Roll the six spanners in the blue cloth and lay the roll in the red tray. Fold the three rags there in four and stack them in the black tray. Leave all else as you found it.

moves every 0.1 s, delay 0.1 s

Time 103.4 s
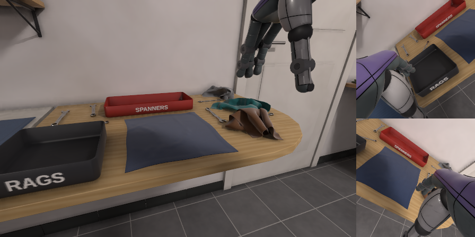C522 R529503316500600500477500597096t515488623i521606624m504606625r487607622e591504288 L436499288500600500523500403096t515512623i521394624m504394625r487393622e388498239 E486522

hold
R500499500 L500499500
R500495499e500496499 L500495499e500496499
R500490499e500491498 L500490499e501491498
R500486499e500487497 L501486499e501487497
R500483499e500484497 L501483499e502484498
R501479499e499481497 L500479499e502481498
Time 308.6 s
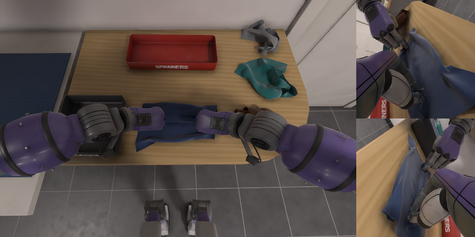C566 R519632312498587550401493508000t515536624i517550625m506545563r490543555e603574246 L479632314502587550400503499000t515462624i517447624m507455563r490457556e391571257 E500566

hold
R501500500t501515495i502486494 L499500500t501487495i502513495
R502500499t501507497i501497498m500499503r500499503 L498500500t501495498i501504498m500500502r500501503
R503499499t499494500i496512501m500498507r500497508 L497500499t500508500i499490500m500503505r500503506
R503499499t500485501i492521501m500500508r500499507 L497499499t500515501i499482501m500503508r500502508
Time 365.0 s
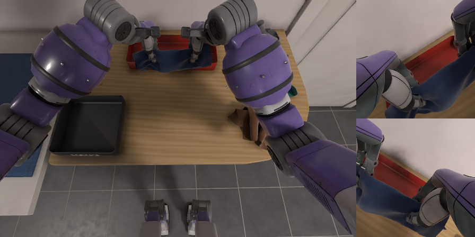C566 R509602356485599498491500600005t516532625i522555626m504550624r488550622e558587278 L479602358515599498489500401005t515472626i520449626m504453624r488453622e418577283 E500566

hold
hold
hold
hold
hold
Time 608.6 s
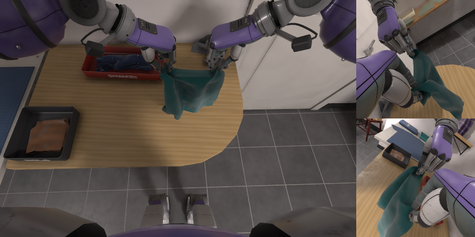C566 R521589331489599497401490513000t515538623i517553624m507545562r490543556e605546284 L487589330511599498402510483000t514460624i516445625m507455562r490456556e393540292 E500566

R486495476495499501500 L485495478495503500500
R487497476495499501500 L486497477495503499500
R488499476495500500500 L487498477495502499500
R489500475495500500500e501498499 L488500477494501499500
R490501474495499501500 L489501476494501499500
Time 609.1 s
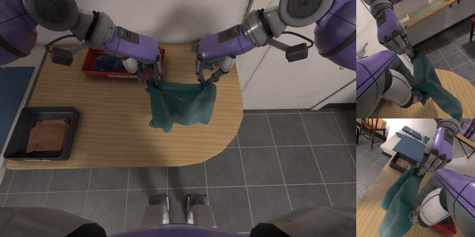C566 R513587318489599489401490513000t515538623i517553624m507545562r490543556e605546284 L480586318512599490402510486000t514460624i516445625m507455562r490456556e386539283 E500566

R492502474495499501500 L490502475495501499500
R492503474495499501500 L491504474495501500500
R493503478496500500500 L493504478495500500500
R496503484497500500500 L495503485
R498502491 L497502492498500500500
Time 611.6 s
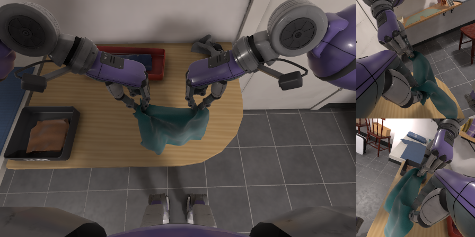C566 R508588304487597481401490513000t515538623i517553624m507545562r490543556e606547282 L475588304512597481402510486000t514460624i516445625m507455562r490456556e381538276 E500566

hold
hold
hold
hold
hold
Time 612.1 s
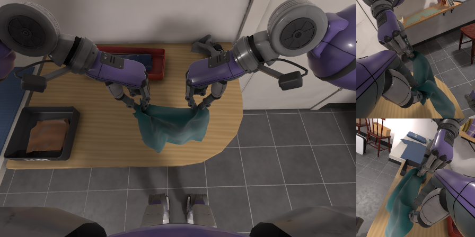C566 R508588304487597481401490513000t515538623i517553624m507545562r490543556e606547282 L475588304512597481402510486000t514460624i516445625m507455562r490456556e381538276 E500566

hold
hold
hold
hold
hold
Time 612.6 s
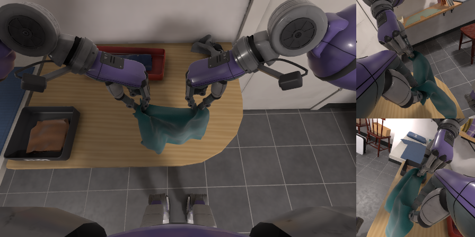C566 R508588304487597481401490513000t515538623i517553624m507545562r490543556e606547282 L475588304512597481402510486000t514460624i516445625m507455562r490456556e381538276 E500566

hold
hold
hold
hold
hold
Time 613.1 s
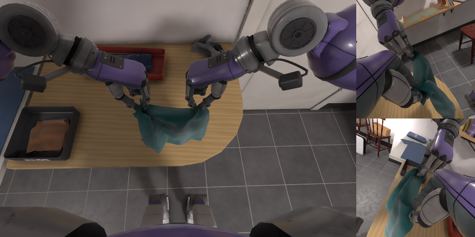C566 R508588304487597481401490513000t515538623i517553624m507545562r490543556e606547282 L475588304512597481402510486000t514460624i516445625m507455562r490456556e381538276 E500566

hold
hold
hold
hold
hold
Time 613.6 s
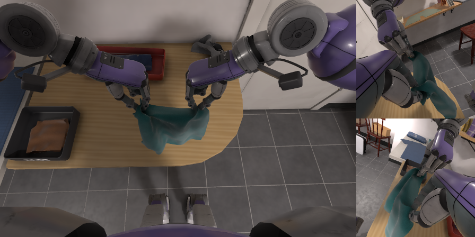C566 R508588304487597481401490513000t515538623i517553624m507545562r490543556e606547282 L475588304512597481402510486000t514460624i516445625m507455562r490456556e381538276 E500566

hold
hold
hold
hold
hold
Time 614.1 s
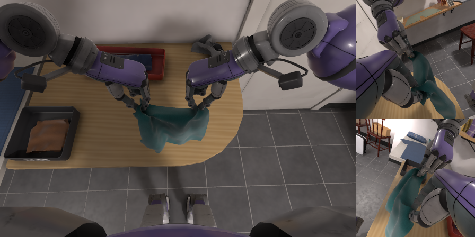C566 R508588304487597481401490513000t515538623i517553624m507545562r490543556e606547282 L475588304512597481402510486000t514460624i516445625m507455562r490456556e381538276 E500566

hold
hold
hold
hold
hold
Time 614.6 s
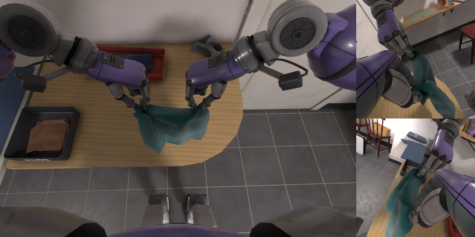C566 R508588304487597481401490513000t515538623i517553624m507545562r490543556e606547282 L475588304512597481402510486000t514460624i516445625m507455562r490456556e381538276 E500566

hold
hold
hold
hold
hold
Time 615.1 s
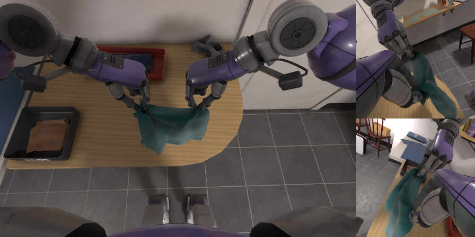C566 R508588304487597481401490513000t515538623i517553624m507545562r490543556e606547282 L475588304512597481402510486000t514460624i516445625m507455562r490456556e381538276 E500566

R500505496499499499500 L500505497500501500500
R500510493499498498500 L501510493499501501500
R499515491498498497500 L501516491498502503500e502502504
R499519492498498497500 L502519492498503503500
R499522496500498497500 L502521498501502502500
R499521502503499498500 L501521503503501502500
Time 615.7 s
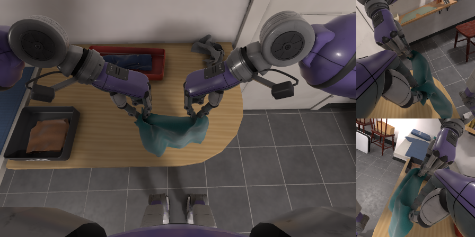C566 R508596300492597478401494510000t515538623i517553624m507545562r490543556e604551282 L475596300508597479401506489000t514460624i516445625m507455562r490456556e382540277 E500566

R500521508504500499500 L500522509504500501500
R500521513505500500500 L500521513504499501500
R500521516505500500500 L500521516505499501500
R500520517505500499500 L499520517505500500500
R500519516505500499500 L499519516505500500500
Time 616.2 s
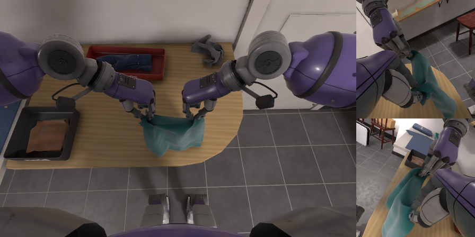C566 R508607307494599486401495509000t514538623i517553624m507545562r490543556e602555283 L475607307507599487401506489000t514460624i516445625m507455562r490456556e385545279 E500566

R500519515505501500500e496504503 L499519515505500501500
R501518515505501500500 L500518515505500501500
R501518516505500499500 L500518516505500501500
R500517517505500499500 L500518517505499500500
R500517517505501499500 L499517516505499500500
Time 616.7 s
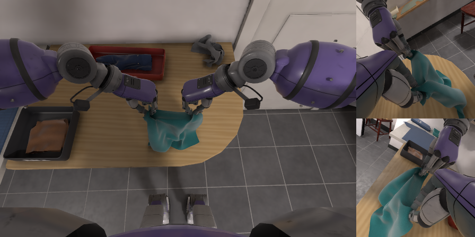C566 R508617316494600495401495509000t515538623i517553624m507545562r490543556e599558284 L475617316506600495401506489000t514460624i516445625m507455562r490456556e388550281 E500566

R500517517505500500500 L499517517505500501500
R500517516505500500500 L500517517505500501500e508505507
R500517517505500499500 L500517517505499501500
R500517517505501499500 L500516517505499501500
R500518517504501499500 L499518516504500501500
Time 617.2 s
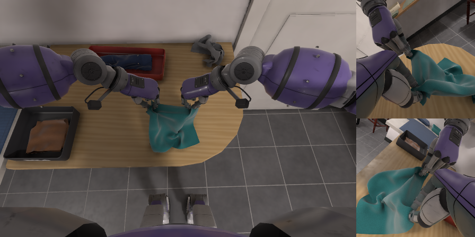C566 R508626325495600503401495510000t515538623i517553624m507545562r490543556e595562286 L475626325505600504401505489000t514460624i516445625m507455562r490456556e392553284 E500566

R500517517504500499500 L499517517504500501500
R500517517504500499500 L500517518504500501500
R500517517504500498500 L500517517504500502500
R500517517503500498500 L500517517503500502500
R500517517503500498500 L499517517503500502500
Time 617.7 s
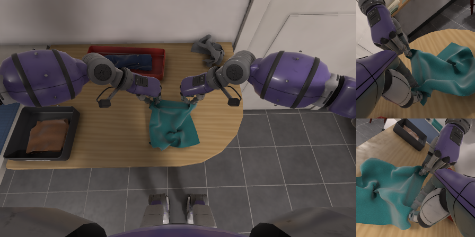C566 R508635335498600509400497509000t515538623i517553624m507545562r490543556e589565288 L475635335502600510401503490000t514460624i516445625m507455562r490456556e398558287 E500566

R500517517504500498500 L500517517504500502500
R500516517504500498500 L500516518504499502500
R500516517503501498500 L499516518503499502500
R500516518503501498500 L499516518503500502500
R500516519503500499500 L500516518504500502500
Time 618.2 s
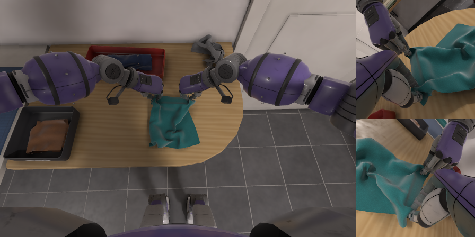C566 R508643343501599514400500510000t515538623i517553624m507545562r490543556e582569291 L475643343499599515401501489000t514460624i516445625m507455562r490456556e405563291 E500566

R500515519503500499500 L500515518
R500516519503500499500 L499516519503500501500
R500515518503500500500 L499515519
R501512516 L500512516502500500500
R501508511 L500508511
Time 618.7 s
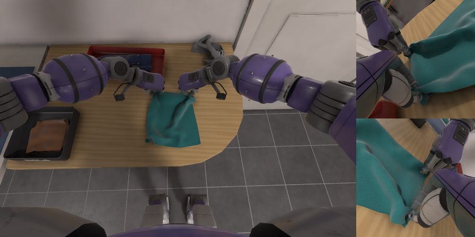C566 R508652353501598519400500509000t515539623i517553624m507545562r490543556e573572293 L475652354498598519401500490000t514460624i517445625m507455562r490456556e414568293 E500566

R501504506501500499500 L500505506
Rt502512496i502488495 L499501503
Rt502513495i502487494 Lt502490497i502511496
Rt502512496i502488495 Lt502488496i502513495
Rt502513495i502487495 Lt502486495i502514494
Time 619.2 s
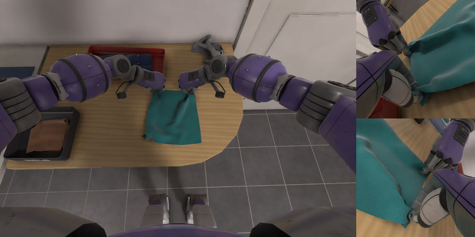C566 R508653355502598520400500509000t514539623i516554625m507545562r490543556e571573294 L475653355498598520401500490000t514460624i516445625m507455562r490456556e416569293 E500566

Rt502514495i502486494 Lt502485494i502516493
R500503500 L500503500
R500505500 L500505500
R500505500 L500505499
Ri503486494 Lt502487496i502513495
Lt503486495i503515494
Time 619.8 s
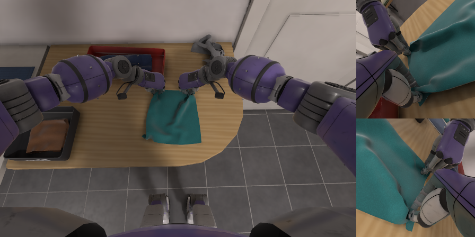C566 R508654355502598520400500510000t515539623i517553624m507545562r490543556e570573294 L475654356498598520401501489000t514460624i516445625m507455562r490456556e416570293 E500566

L499502500500500501500t503485494i503516493
hold
R501502500
hold
R501502500500500500500
hold
Li503516494
R502501500t500506497i499495497m500499503r500499502 L497502499t502494497i502507497m500500502r500501502
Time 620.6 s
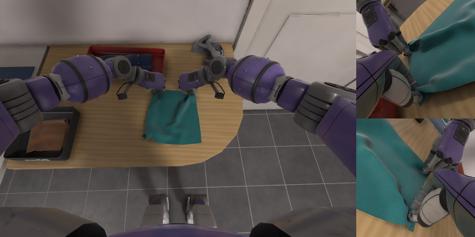C566 R508654355502598520400500510000t515539623i518553624m507545562r490543556e570574294 L475654356498598520401500489000t514460624i516445625m507455562r490456556e416570293 E500566

R503501499t500490501i498511501m500498507r500498506 L496502499t501510500i499491500m500501507r500503506
R504501499t500480501i497521501m500501508r500499506 L495502499t500521501i498480500m500503508r500502506
R504501500t500479501i498522501m500500507r500499506 L495502499t500523501i498479500m499501508r500502507
R503501500t500483500i498519500m499500505r500499505 L497501499i499481500r500501505
R503501500t500489500i499513500 L497501499t500509500i499487500m500500502
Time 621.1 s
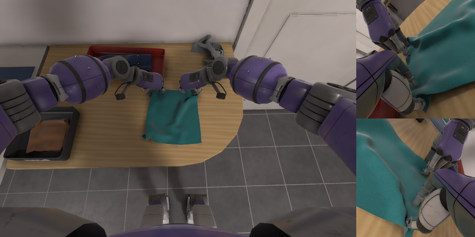C566 R509654355502598520400500510023t515521624i515573625m507544572r490541564e571573293 L473654355498598520401500489023t515480624i515427625m506457572r490460564e415570293 E500566

R503501499m500500502 L497501499t500505500m500500502
R503501499 L497501500
R503501500t501501500i501502500 L497501500t500496500i500499500
R504501500t501511499i501491499m500500498r500500499 L496501500t501488499i501509500m500500498r500500499
R504501500t502518498i502483499m500500497r500500497 L496501499t502482498i502517499m500500497r500500497
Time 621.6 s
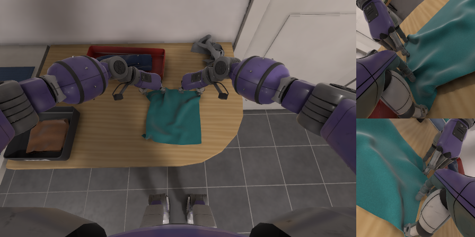C566 R511654355502598520400500510032t515516624i515582625m506544574r490540566e572573293 L472654355498598520401500489032t515484624i514417625m506457575r490460566e414570292 E500566

R503502499t501519497i501482498m500500497 L496501499t502482497i502518498m500500497
R503502499m500500497r500500497 L495502500m500500497r500500497
R504501500t500505500i500494499m500500497r500500497 L495501500t499496500i500505500m500500497r500500497
R505501500t499499501i500499500m500500497 L496501500t499501501i500500501m500500497
R505501500t499497502i500500501m500500497r500500497 L496501500t499503502m500500497r500500497
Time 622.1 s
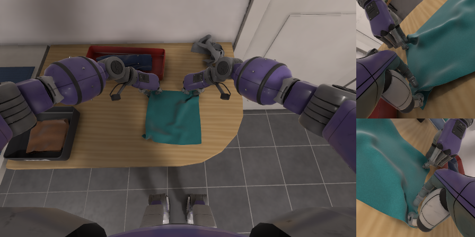C566 R513655355502598520400500509004t516535622i516566624m506544569r490540561e573573292 L470654355498598520401500489005t516465622i516434624m506457569r490460561e413570291 E500566

Ri500500501m500500497r500501498 Lt499512502i499496501m500500503r500500505
Rt500497501m500500499 L498502500t500516502i499490501m500500506
Rm500500501r500501501 Lt500513501i499489501
Ri500499500m500500503r500500502 L500502500500500500500t500508500i499490500
Rt500499501m500500503r500500503 Lt500506500i499492500m500499501r500500501
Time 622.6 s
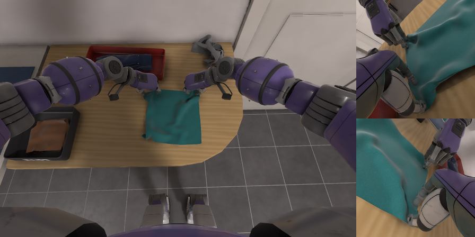C566 R513654355502598520400500510008t515532623i515568625m507544567r490541560e574573292 L469654355498598520401500489024t515480624i515425625m506457573r490460565e413570291 E500566

Rm500500503
Rt500498501r500500502 Lt500505500i500497500
Rm500500502 Li500498500
Rr500499502 Lt500505501i500499500
R502502502500500501500m500500502 Lt501505501
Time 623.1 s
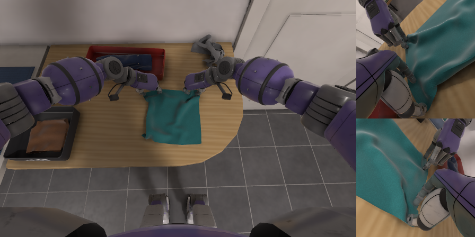C566 R513654355502598520400500510008t515532624i515568625m507544571r490540564e574573292 L469654355498598520401500489030t514483624i514421625m506456574r490460566e413570291 E500566

R505501503500500503500 Lt501503501i501500501
R506501503500500504500 Li501501501
R506502503501500504500i500499500
R505502503501500504500 Li500501500
R506502504501500504500 Li500502500
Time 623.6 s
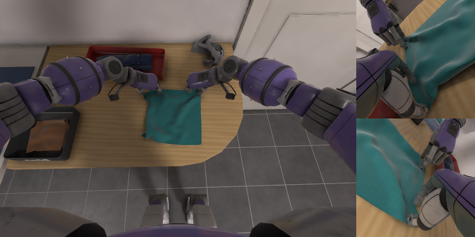C566 R516654356495598521401493510007t515533624i515569625m507544572r490540564e574575290 L469654355498598521401500489030t515484625i515422626m506456574r490460566e413570291 E500566

R506502504500500504500 Lt501502500
R506501503500500504500
R506501503500500505500t500497501 Lt501501500i501502499
R506502503501500505500 Li501503499
R505502503501500504500t500493501i500499500m500500502r500500502
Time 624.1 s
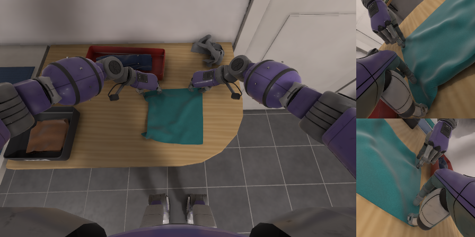C566 R518654357488597521402485509006t516535623i515568625m507544572r490540564e574576289 L469654355498598520401500489029t515484624i515424625m506456574r490460566e413570291 E500566

R505502504500500504500t500485501i500504500 Lt501501500i500501500
R504502503500500503500t500478501i500509500 Lt501500500
Rt499476501
Rt499476501
R503503500t500478501 Li500502500
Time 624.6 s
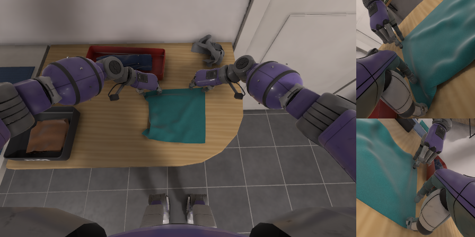C566 R519653359483596522402481509021t515524623i515576625m507544574r490540566e573577289 L469654355498598520401500489027t515482624i515423625m506456574r490460566e413570291 E500566

Rt500479501
Rt500479501
L500500500t501504500
Rt501482500 L499495500
L498488500i499502500
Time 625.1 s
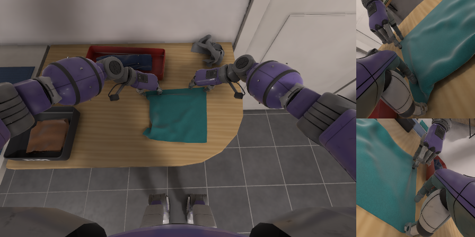C566 R519653359484596522402482509032t513512624i515577625m507544574r490540566e574577289 L469653355498598520401500489029t516484624i515424625m506456574r490460566e412569291 E500566

Rt502487500 L498483499499497499500t499500500i499500500
Rt503490500 L497482497498493498500t499499500i500499500
Rt503492501 L495484494497489497500
Rt503493501 L494487491496485496500t500499500
Rt503494501 L493490487495484496500
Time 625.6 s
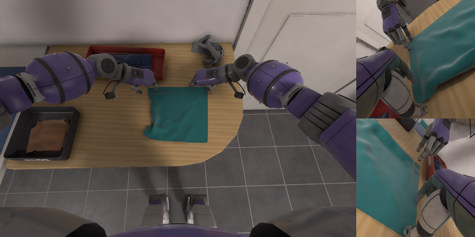C566 R519653359484596522402482509033t514512624i515577625m507544574r490540566e574577289 L466645352499599516403503474029t515483624i515424625m506456574r490460566e404564288 E500566

Rt504495501 L492491484495484496500
Rt504495501 L492493483495483496500
Rt504496501 L493495482495483495500
Rt504496501 L495497482495483495500e485497484
Rt504497500 L497498483496484495500
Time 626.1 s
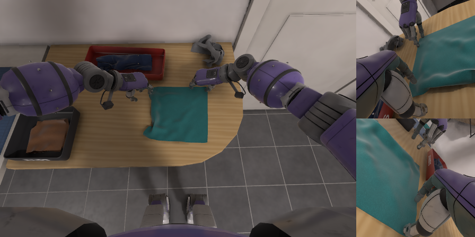C566 R520653359485596522402482509031t514514625i515577625m507544574r490540566e574576289 L462641341504600508418507444028t515483624i515424625m506456574r490460566e394561280 E500566

Rt504497500 L499499483497483494500
Rt504498500 L500499483499483494500
L500500482499483494500
Rt504498500 L499500482499483494500
Rt504499501 L499500482499483495500
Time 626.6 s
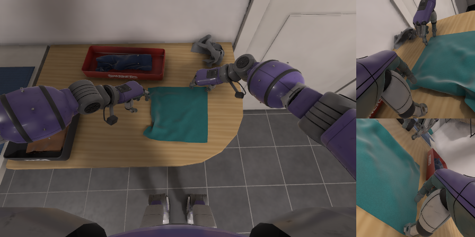C566 R520653359485596522402483509030t514515624i515577625m507544574r490540566e574576289 L462641332512599507440513421028t515483624i515424625m506456574r490460566e390568265 E500566

L500500482500484495500
L501500482500483494500
Rt505500500 L501500482499483494500
L501501482499483495500
Rt505500500 L501503483500483495500
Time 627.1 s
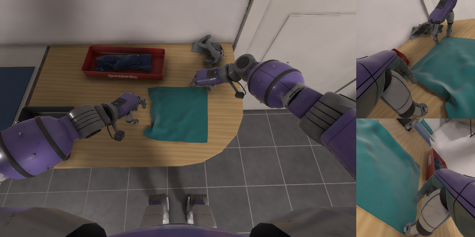C566 R520653359485596522402483510029t515515624i515577625m507544574r490540566e574576289 L463641322519598511468517407028t515483624i515424625m506456574r490460566e392576247 E500566

Rt505501500 L502509484501483495500
L503517484502483496500
L502519486502486497500
L502516489501489498500
Rt505501501 L502510495501494499500
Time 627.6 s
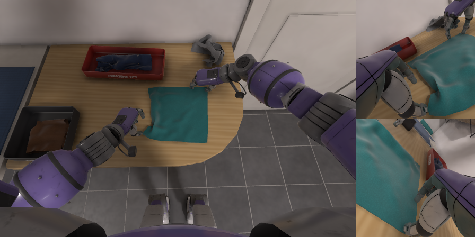C566 R520653359485596522402483509029t515516624i515577625m507544574r490540566e574576289 L464648315522596518494520402028t515483624i515424625m506456574r490460566e403585229 E500566

Rt505502501 L501505498
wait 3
Rt505502500
L500500501
Rt505503500 L501500502
hold
